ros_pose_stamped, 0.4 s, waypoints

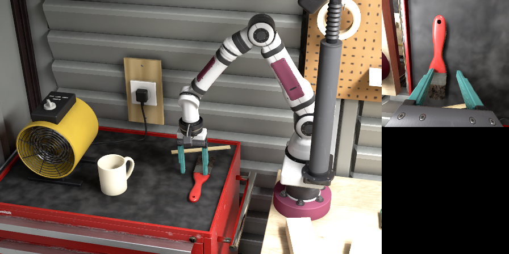R 321 41 26, -3 0 -100, 100 1 -3, 57. Camera -52 1548 1119, 21 -83 -52, -97 -23 -2
pose: {position: {x: 0.3207, y: 0.0413, z: 0.0264}, orientation: {x: -0.704, y: -0.710, z: 0.014, w: 0.010}}
gripper: {position: 0.0573}

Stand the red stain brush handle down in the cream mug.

pose: {position: {x: 0.3225, y: 0.0418, z: 0.0269}, orientation: {x: -0.704, y: -0.710, z: 0.008, w: 0.006}}
gripper: {position: 0.0772}
